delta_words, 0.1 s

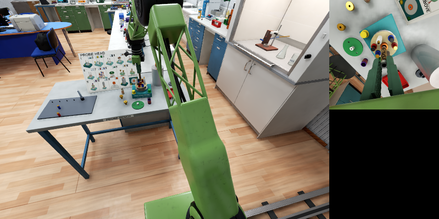R -180 498 906, 0 100 0, 8 0 100, 13. Base. Camera 679, 0 69 73, 100 0 0

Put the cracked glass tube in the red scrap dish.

R right 2 up 33 close 3 B500500500
